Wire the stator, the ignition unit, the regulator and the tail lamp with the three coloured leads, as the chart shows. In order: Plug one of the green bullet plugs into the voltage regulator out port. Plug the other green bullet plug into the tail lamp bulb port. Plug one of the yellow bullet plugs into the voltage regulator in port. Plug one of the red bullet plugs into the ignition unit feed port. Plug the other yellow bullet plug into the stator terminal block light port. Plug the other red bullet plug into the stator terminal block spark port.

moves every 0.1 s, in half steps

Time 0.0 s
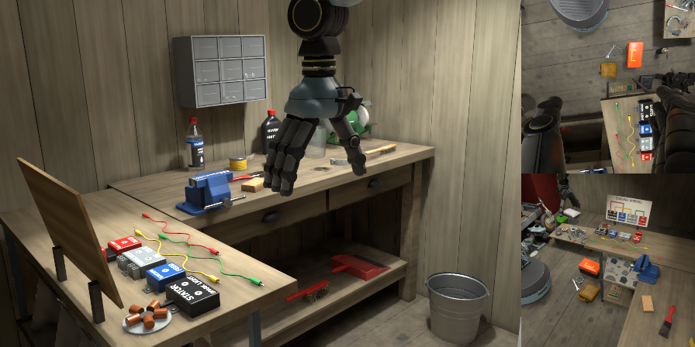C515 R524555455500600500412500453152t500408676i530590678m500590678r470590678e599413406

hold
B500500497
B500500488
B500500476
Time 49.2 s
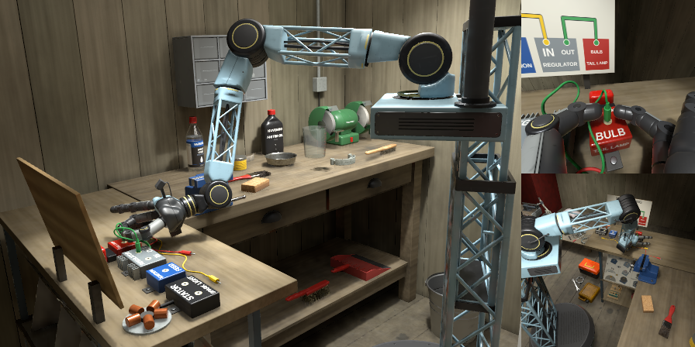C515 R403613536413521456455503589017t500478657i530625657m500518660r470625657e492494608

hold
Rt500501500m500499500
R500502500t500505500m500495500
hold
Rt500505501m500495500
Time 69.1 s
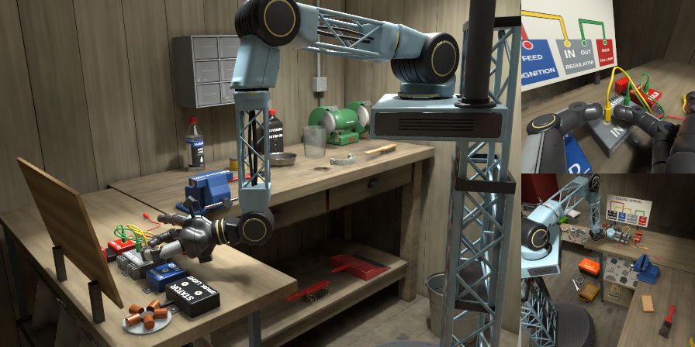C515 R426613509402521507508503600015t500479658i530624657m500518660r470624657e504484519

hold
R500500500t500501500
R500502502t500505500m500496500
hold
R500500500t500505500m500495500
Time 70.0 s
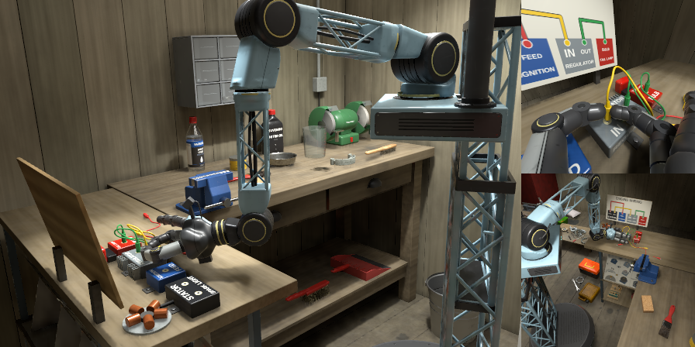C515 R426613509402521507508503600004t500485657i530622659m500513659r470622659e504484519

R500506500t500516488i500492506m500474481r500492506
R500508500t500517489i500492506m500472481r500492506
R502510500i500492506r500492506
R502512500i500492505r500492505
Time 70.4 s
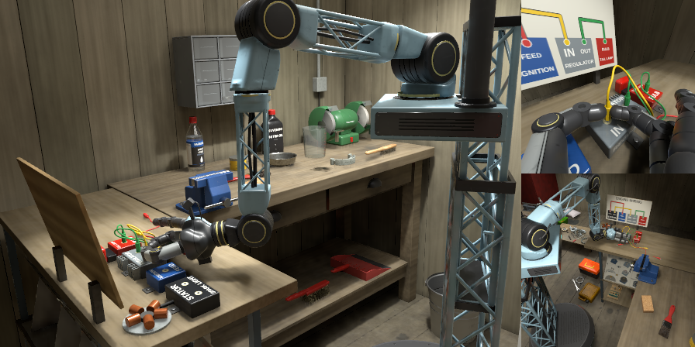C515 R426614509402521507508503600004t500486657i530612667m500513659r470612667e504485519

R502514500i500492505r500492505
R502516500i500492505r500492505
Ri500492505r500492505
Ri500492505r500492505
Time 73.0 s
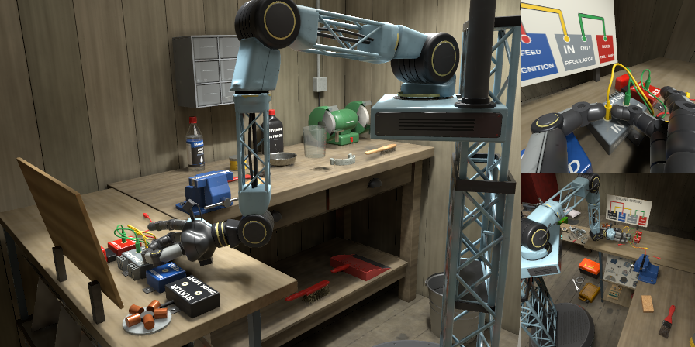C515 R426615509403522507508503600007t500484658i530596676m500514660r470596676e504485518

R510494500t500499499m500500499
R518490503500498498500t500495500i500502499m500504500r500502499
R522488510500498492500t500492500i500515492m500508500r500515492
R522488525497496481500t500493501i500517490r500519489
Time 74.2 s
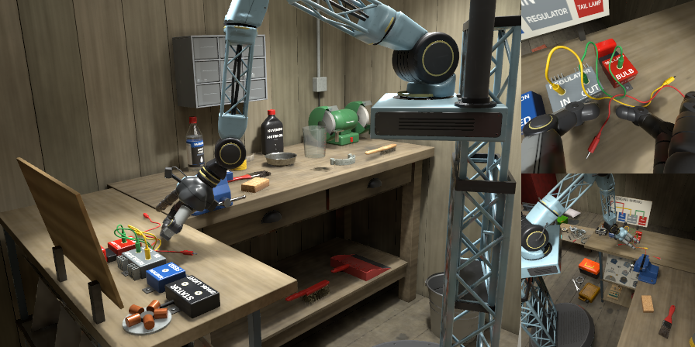C515 R431613536436576487482501598024t500475658i530624658m500522660r470624657e504448557

R485500579512468458500
R481500578513464462500
R479502579515462464500i500502498
R476504583519456465500
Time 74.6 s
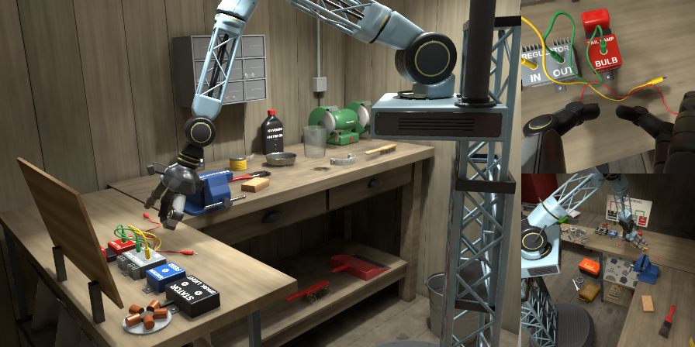C515 R428614552464592484458499591024t500475658i530623658m500522660r470625657e503447582

R472502584523450466500
R468502583526446468500e484546554
R467504579528442473500e479550525
R466506571528440479500
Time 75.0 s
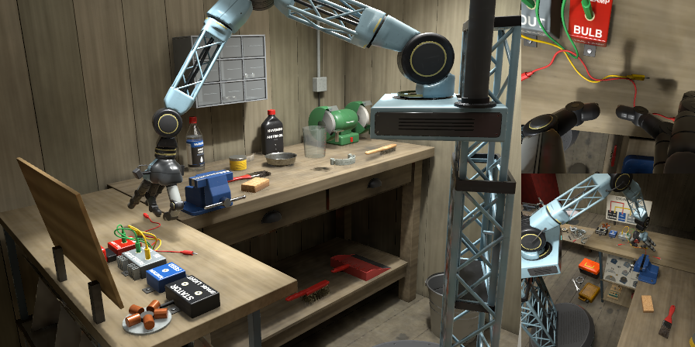C515 R422614570490599493425497566024t500475658i530623659m500522660r470625657e500456595

R464506571527438485500
R465506567527438489500
R464506562526436493500
R465506556525434497500
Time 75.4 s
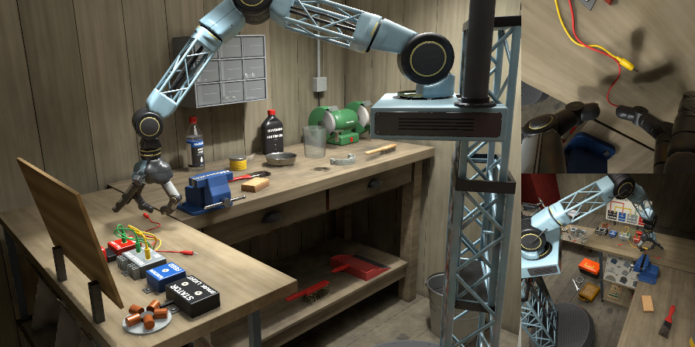C515 R415616585498599510403496524024t500475658i530623659m500522660r470625657e496465596

R465506556522434500500
R465504554518434501500
R465506554516434503500e501510525
R469510547511440504500
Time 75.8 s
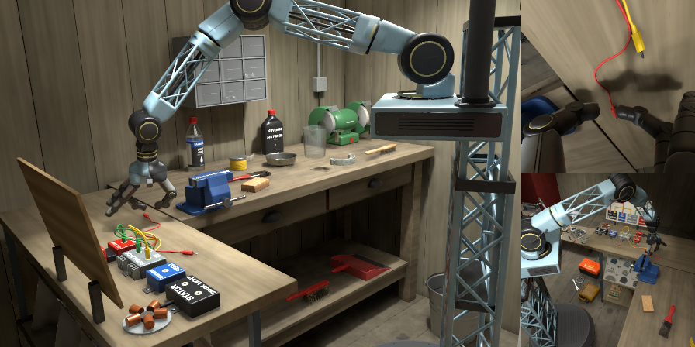C515 R407617598490597521404496473024t500475658i530623659m500522660r470625657e496468599

R474514540507448505500
R480514531505460505500
R486514522504472503500
R491512513502484502500
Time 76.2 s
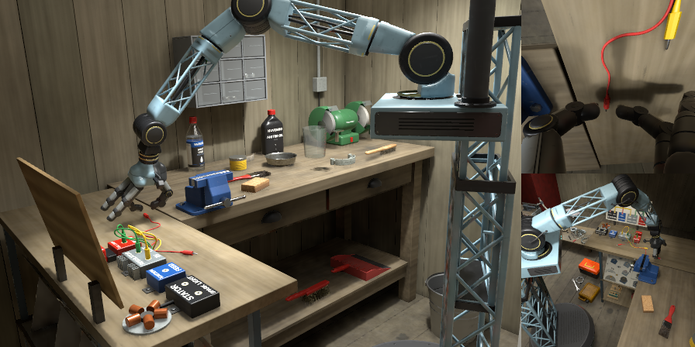C515 R402620604481596520417495444024t500475658i530623659m500522660r470625657e496471605

R497510506500492502500
R500506500
hold
hold
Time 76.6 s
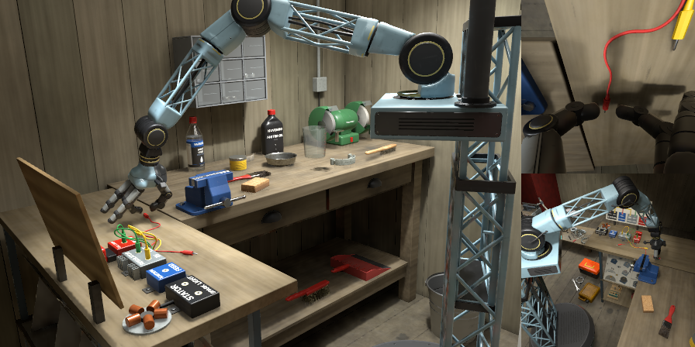C515 R401621605480596519420495441024t500475658i530623659m500522660r470625657e496472605

hold
hold
R500502500500502500500
R500506500500506500500
R498508500500510500500
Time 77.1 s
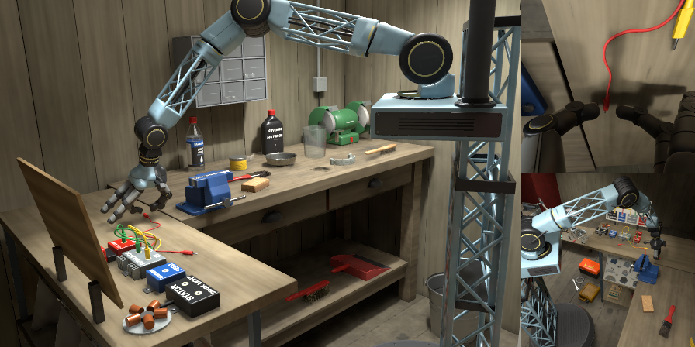C515 R401622605480596520418495443024t500475658i530623659m500522660r470625657e495473605

R498510498500510500500
R500510498500508500500
R500510500500506500500
R500510500
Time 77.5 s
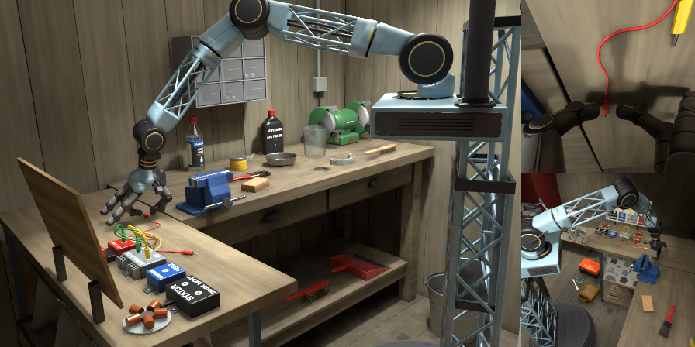C515 R401624605481596521415495448024t500475658i530623659m500522660r470625657e494475603

R500512500
R500510500
R500510500
R500510500
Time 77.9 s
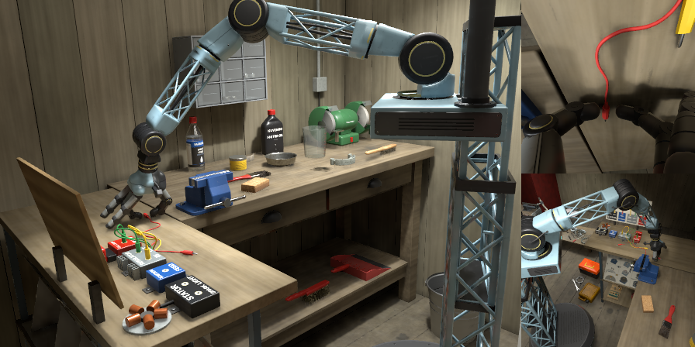C515 R401627605481596521415495448024t500475658i530623659m500522660r470625657e494477603

R502510500
R500500500
R500498500
hold
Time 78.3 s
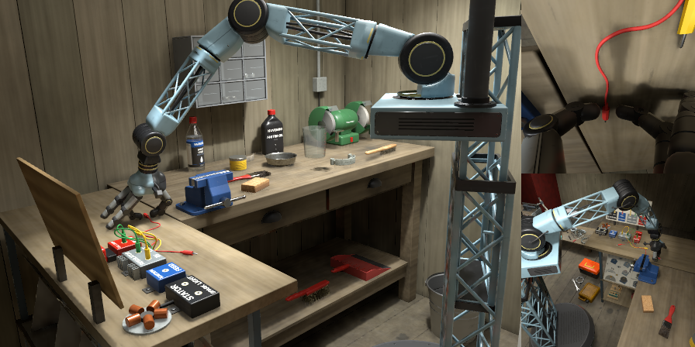C515 R401627605481596521415495448023t500476658i530623659m500522660r470625657e494477603

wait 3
Rt500502500i500502498m500498500
R500502502t500505500m500495500
hold
Rt500504500m500495500
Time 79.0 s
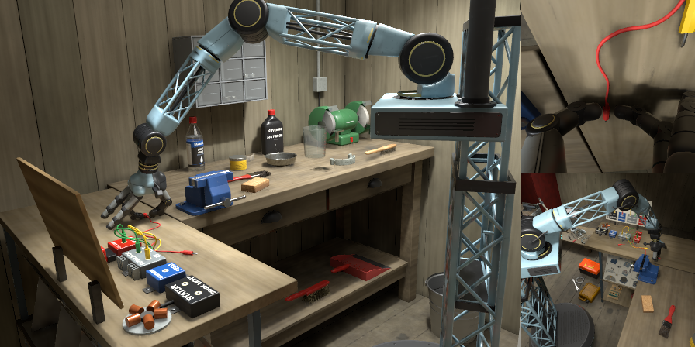C515 R401627605481596521415495448016t500479658i530622659m500518660r470625657e494477603

Rt500503500m500495500
Rt500503500m500495500
Rt500503500m500495500
Rt500504500m500495500
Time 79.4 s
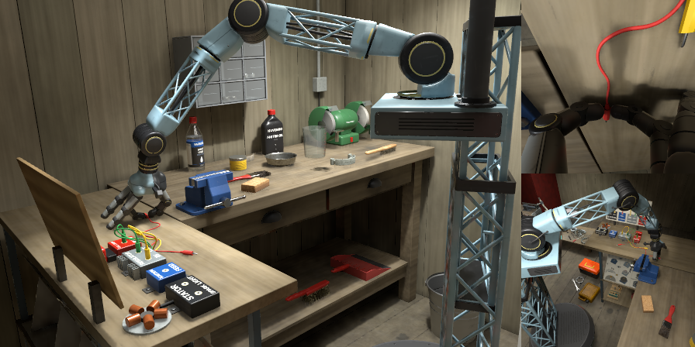C515 R401627605481596521415495448008t500482658i530622659m500513660r470625657e494477603

Rt500499500m500499500
Rt500501498i500501499m500496497r500498502
Rt500503499i500500499m500494497r500496503
Ri500499500m500495498
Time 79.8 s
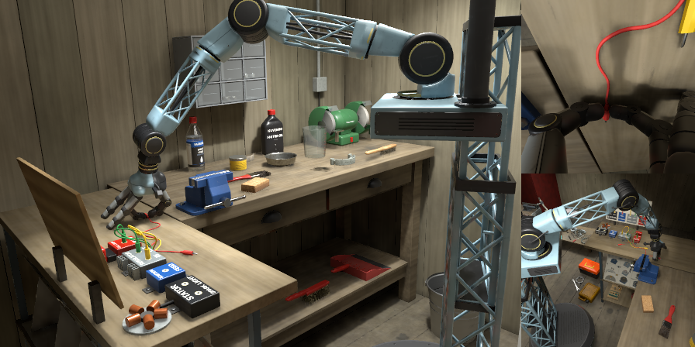C515 R401627605481596521415495448006t500482657i530621660m500511659r470623659e494477603

Rr500497502
Rt500503499i500501499r500497502
Rm500495498
Rr500498502
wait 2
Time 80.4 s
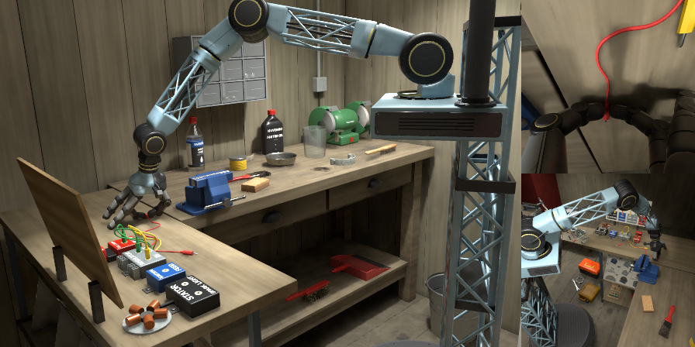C515 R401627605481596520415494448005t500483658i530619662m500511660r470618662e494477603

R502496500
R502490502
R503478507t500504498
R504466513500504498500i500502498m500494497r500499501
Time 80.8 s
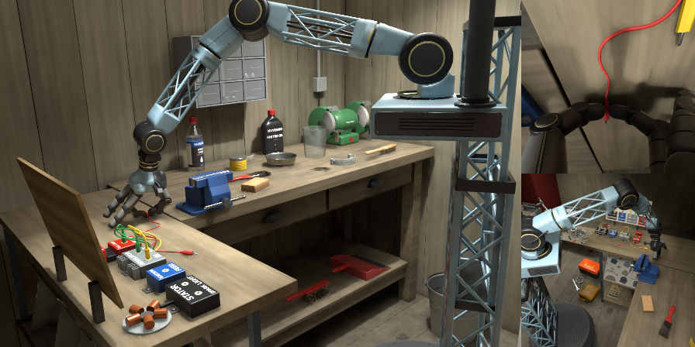C515 R401625605481596521415494448005t500483658i530617663m500511660r470617663e495475603

R507454526498508498500t500505498i500501499m500493497r500496503
R511446539496510497500t500505497i500500499m500492496r500495504
R515440552494514497500t500506497i500500499m500491495r500495503
R521442563494516497500t500507497i500501500m500490495r500495503
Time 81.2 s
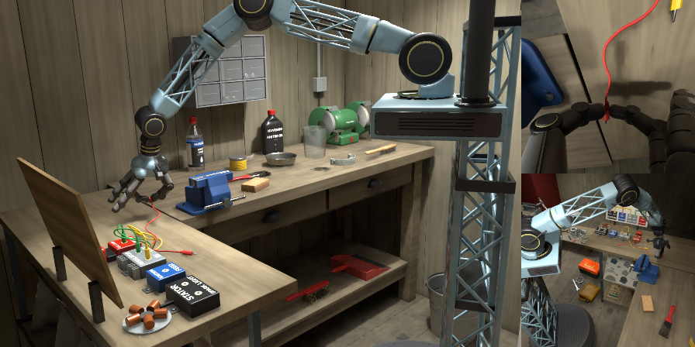C515 R404613613484597520411495455004t500483658i530612667m500511660r470613667e499467609

R523442572494518497500t500507496m500490494
R525440574495520495500m500489494r500496503
R523444572493520495500t500508496i500499500m500488493r500497502e532476557
R521450571493518495500t500508495i500497502m500487492r500498501
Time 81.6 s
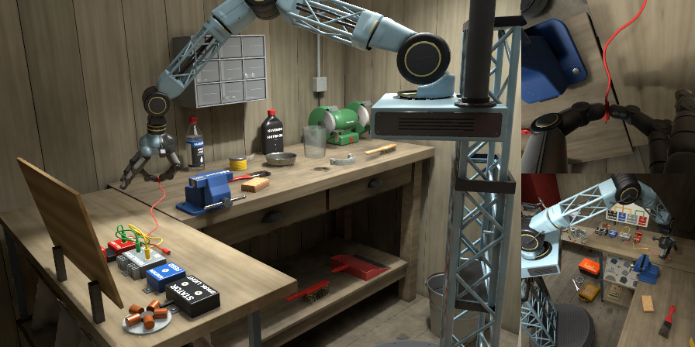C515 R409600629489598518405495468004t500483658i530614666m500511661r470608669e506459620

R523458572495516495500t500509495i500496503m500486492
R520462567495516495500i500496502r500501499
R519466561496514497500t500510494m500485491
R519472561496512497500i500496503r500496502
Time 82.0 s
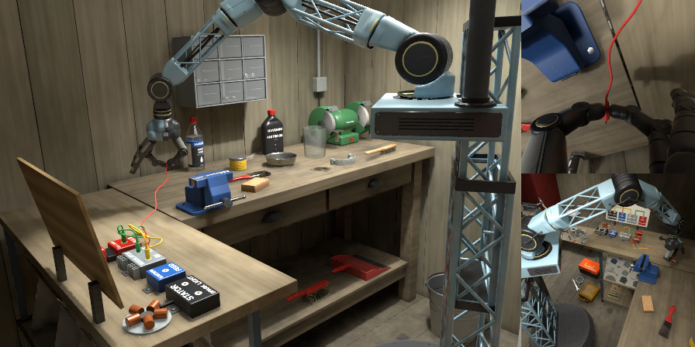C515 R413592643494599515402497480004t500483658i530608669m500511661r470608669e511455629

R521476561496512497500i500492505r500493504
R519476559496514497500r500492504
R517474558496514497500i500495503r500493504
R519474559494512497500i500496502r500494503
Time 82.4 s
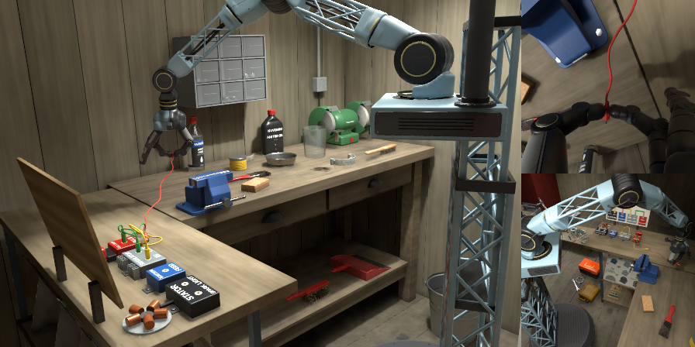C515 R417587656497599513401498490004t500483658i530601674m500511661r470600674e516454635

R519476559494512497500
R518478556496512497500e517504530
R514480545498510498500i500497501r500498501e513506527
R511484537498508498500e511504518
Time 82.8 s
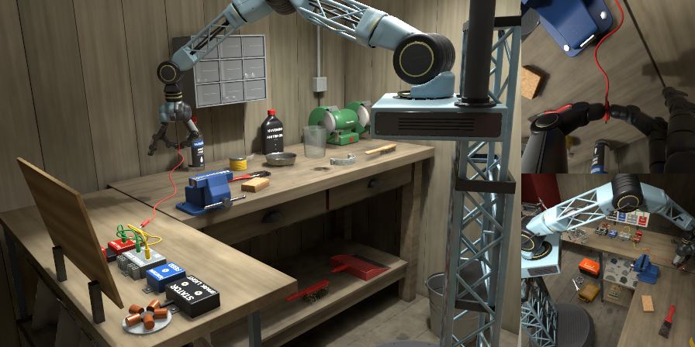C515 R421582668500600510400500498004t500483658i530598675m500511661r470596675e520454641

R510490524498506498500i500497501
R505494517
hold
hold
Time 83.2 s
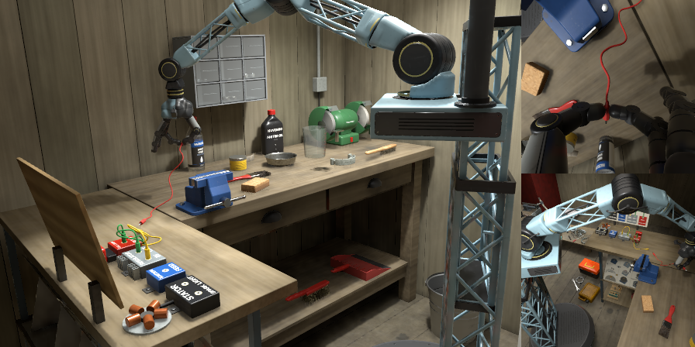C515 R422580672501600509400501501004t500483658i530595676m500511661r470595676e521455643

hold
hold
hold
R498498489500506500500
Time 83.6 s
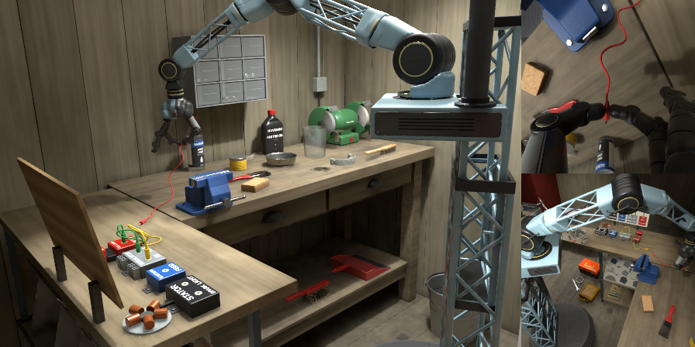C515 R422580672501600509400501501004t500483658i530595676m500511661r470595676e520455643

R493496474498512500500
R485494452498520502500m500484490
R476494432496530501500i500499500
R469490408494538501500t500511493m500482489
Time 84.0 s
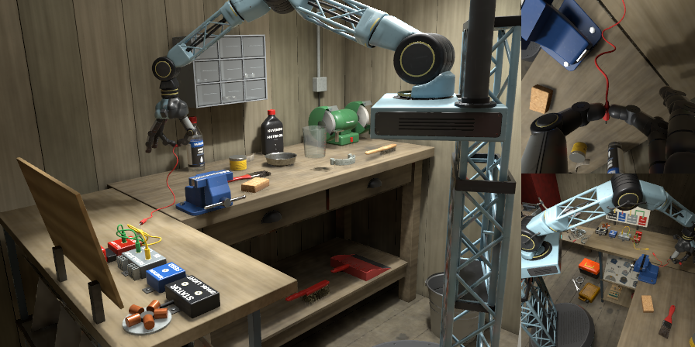C515 R418579660502600506402501520004t500483658i530594676m500511661r470595676e517454638

R464488391493544503500t500513492m500479487
R464488381491546504500t500515490m500477484
R464490379489546506500t500517489m500474482e483488452
R470492380488546508500t500519488m500472479e490482457
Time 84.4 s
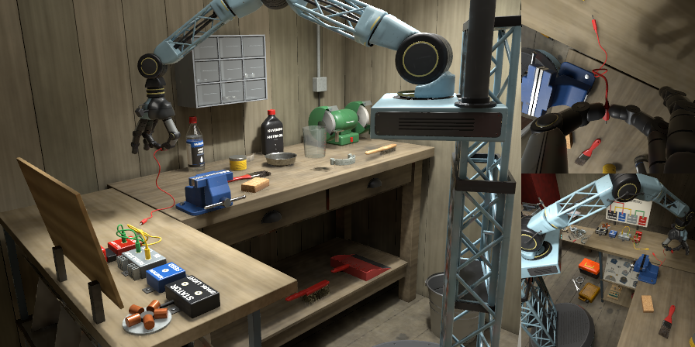C515 R410577634499600499415500553004t500483658i530594676m500511661r470595676e512451626

R478494380488546512500t500519487m500471478e498472459
R498500382487542514500
R518506385487540514500
R539514389487540516500
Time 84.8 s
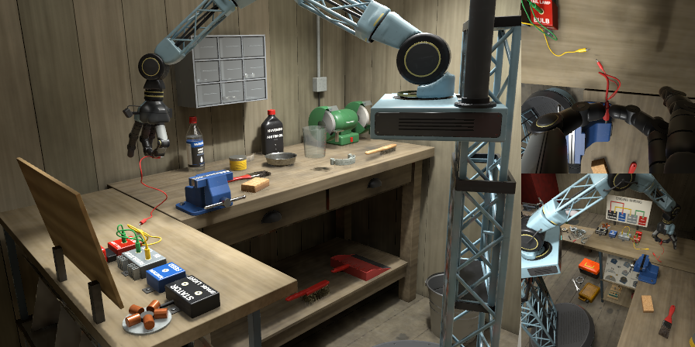C515 R411577608488599492437499577004t500484659i530594676m500511661r470595676e513443616

R557520393486536518500
R569524395488534520500
R573526396488532520500
R574528398490528520500
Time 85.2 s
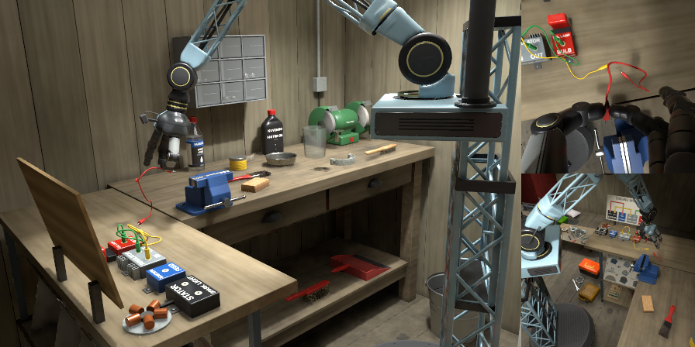C515 R426583585472595489459498591004t500484659i530594676m500511661r470595676e519430604

R572528402492524521500
R567526405492522521500
R564524408494520521500
R565526406496518522500e499492408
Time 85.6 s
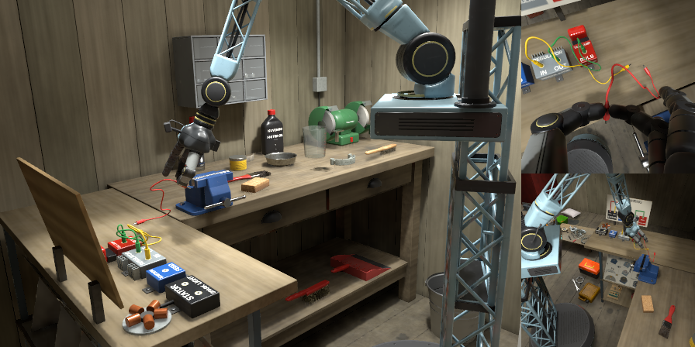C515 R440589564455589490475498597004t500484659i530594676m500511661r470595676e521423586

R570528399496518524500e493504409
R572530400495516528500m500473480r500499501e486516402
R572530398496514530500m500472479e479530396
R566530399498514530500m500471478
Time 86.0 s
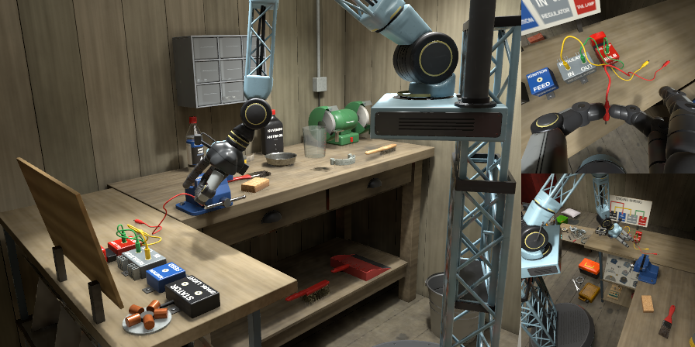C515 R456594542437577494487498599004t500484659i530594676m500511661r470594677e519426565

R556528401498514532500
R540528398497512536500
R516526393498512540500
R488522392498512544500e478610368
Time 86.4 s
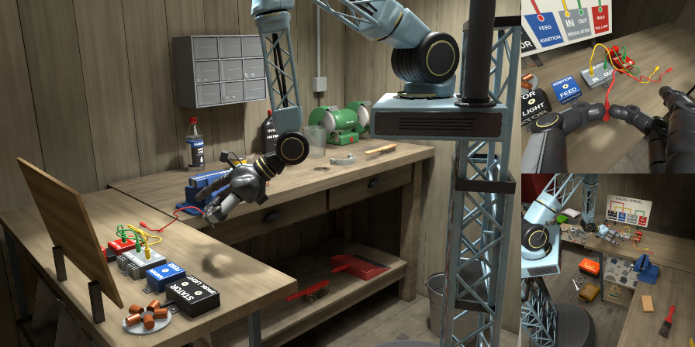C515 R462599521418558500498497600004t500484659i530594676m500511661r470594677e512442541

R461520393499512549500
R440518397499510549500
R430518407500506545500
R433518422499504538500
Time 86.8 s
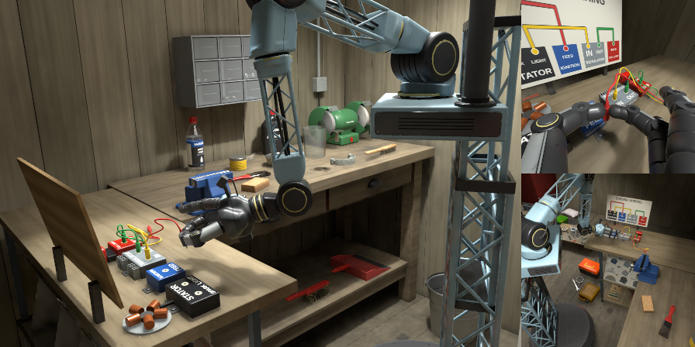C515 R449602501404528505505498600004t500484659i530594676m500511661r470594677e510466518

R446518441500504531500e503590443
R462516456500502522500
R477512473499500514500
R486510489m500471479r500500499
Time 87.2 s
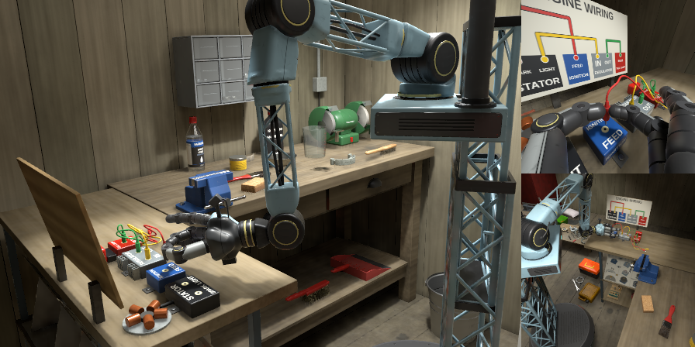C515 R442605493401515507507499600004t500484659i530594676m500511661r470594677e511480509

Rt500517488m500474481
Rt500514491i500497501m500478486r500498501
Rt500511493i500495502m500483490r500496502
Rt500510493i500498501m500485491r500498501
